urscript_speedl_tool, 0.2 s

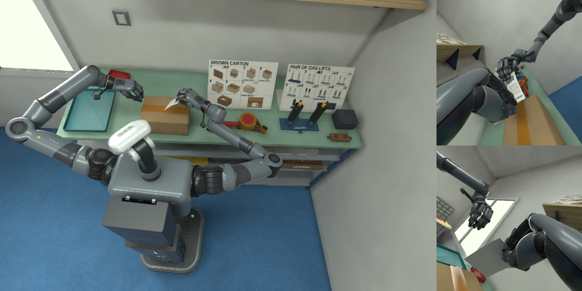R -125 942 803, -73 54 41, -48 -84 25, 0, tips 17 39 123, 24 51 124, 6 51 125, -13 50 120. L -320 936 787, 45 89 2, -89 45 -6, 0, tips 16 -41 123, 24 -52 125, 6 -50 124, -13 -51 121. Base. Camera 2044, 7 86 50, 100 -8 0

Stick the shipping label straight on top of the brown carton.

speedl(in_tool([0.000, -0.002, -0.002, 0.00, 0.00, 0.00]), a=5) # right
rq_move(254) # right
set_thumb([0.000, 0.000, 0.000]) # right
set_index([0.000, 0.000, 0.000]) # right
set_middle([0.000, 0.000, 0.000]) # right
set_ring([0.000, 0.000, 0.000]) # right
speedl(in_tool([0.000, 0.000, 0.000, 0.00, 0.00, 0.00]), a=5) # left
rq_move(255) # left
set_thumb([0.000, 0.000, 0.000]) # left
set_index([0.000, 0.000, 0.000]) # left
set_middle([0.000, 0.000, 0.000]) # left
set_ring([0.000, 0.000, 0.000]) # left
set_base([0.026, 0.001, 0.30])
